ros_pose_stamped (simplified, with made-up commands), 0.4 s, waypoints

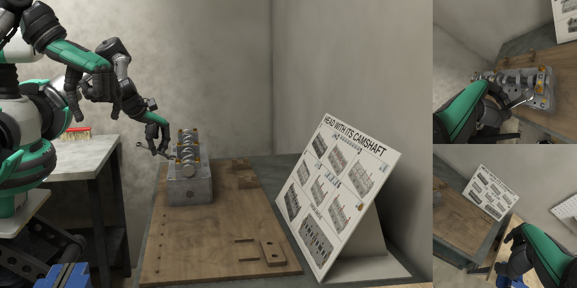R 345 -348 1216, 0 0 -100, 100 1 0, 30, tips 15 16 125, 15 78 126, 6 44 74, -10 40 66, -22 39 59. L 403 99 1018, -5 7 -100, -70 -71 -2, 9, tips 14 -35 125, 23 -58 125, 5 -58 125, -10 -43 56, -22 -42 51. Base. Camera 521 -1082 1341, 5 97 -26, 100 -6 -5
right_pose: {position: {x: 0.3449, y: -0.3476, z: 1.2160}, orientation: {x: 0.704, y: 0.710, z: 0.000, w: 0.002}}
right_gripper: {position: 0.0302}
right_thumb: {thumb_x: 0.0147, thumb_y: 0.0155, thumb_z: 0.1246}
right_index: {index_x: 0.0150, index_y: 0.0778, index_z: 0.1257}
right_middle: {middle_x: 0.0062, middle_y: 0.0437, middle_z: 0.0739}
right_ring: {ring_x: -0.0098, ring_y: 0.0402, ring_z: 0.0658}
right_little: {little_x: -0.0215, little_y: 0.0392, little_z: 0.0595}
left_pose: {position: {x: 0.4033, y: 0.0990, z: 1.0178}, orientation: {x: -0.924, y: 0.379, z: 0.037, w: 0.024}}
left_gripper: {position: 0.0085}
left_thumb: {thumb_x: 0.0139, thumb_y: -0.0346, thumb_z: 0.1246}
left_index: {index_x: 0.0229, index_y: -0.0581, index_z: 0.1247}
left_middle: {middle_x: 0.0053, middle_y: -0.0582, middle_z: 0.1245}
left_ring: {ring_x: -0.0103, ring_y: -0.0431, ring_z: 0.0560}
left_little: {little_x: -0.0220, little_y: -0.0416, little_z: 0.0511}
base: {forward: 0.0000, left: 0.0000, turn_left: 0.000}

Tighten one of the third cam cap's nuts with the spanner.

right_pose: {position: {x: 0.3449, y: -0.3473, z: 1.2160}, orientation: {x: 0.704, y: 0.710, z: 0.000, w: 0.002}}
right_gripper: {position: 0.0304}
right_thumb: {thumb_x: 0.0147, thumb_y: 0.0156, thumb_z: 0.1246}
right_middle: {middle_x: 0.0061, middle_y: 0.0440, middle_z: 0.0741}
right_ring: {ring_x: -0.0098, ring_y: 0.0402, ring_z: 0.0660}
right_little: {little_x: -0.0214, little_y: 0.0393, little_z: 0.0595}
left_pose: {position: {x: 0.4049, y: 0.0941, z: 1.0156}, orientation: {x: -0.922, y: 0.383, z: 0.044, w: 0.032}}
left_gripper: {position: 0.0002}
left_thumb: {thumb_x: 0.0166, thumb_y: -0.0546, thumb_z: 0.1176}
left_index: {index_x: 0.0217, index_y: -0.0499, index_z: 0.1217}
left_middle: {middle_x: 0.0050, middle_y: -0.0483, middle_z: 0.1196}
left_ring: {ring_x: -0.0104, ring_y: -0.0433, ring_z: 0.0559}
left_little: {little_x: -0.0216, little_y: -0.0416, little_z: 0.0511}
base: {forward: 0.0001, left: -0.0002, turn_left: 0.000}
